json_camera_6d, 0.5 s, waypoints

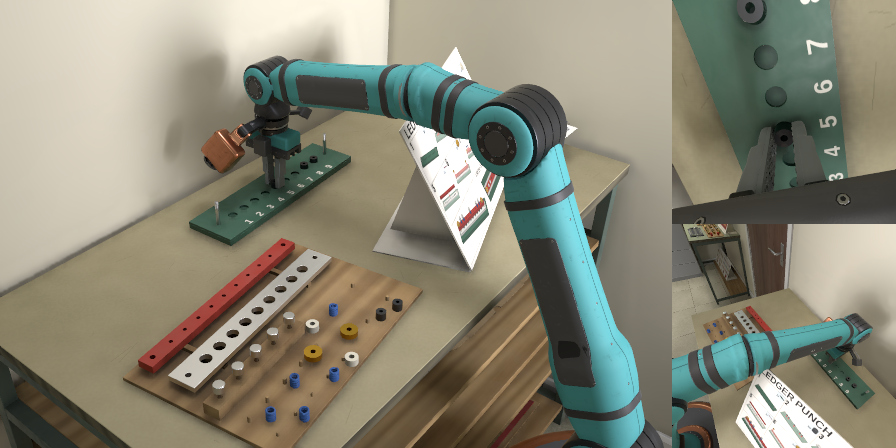R -129 -94 1670, 0 84 55, 82 32 -48, 17. Base. Camera 878, 0 -83 -55
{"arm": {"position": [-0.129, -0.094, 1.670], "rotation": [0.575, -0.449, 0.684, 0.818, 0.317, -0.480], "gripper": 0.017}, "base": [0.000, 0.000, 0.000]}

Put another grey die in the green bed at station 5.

{"arm": {"position": [-0.129, -0.092, 1.672], "rotation": [0.575, -0.449, 0.684, 0.818, 0.317, -0.479], "gripper": 0.000}, "base": [0.000, 0.000, 0.000]}
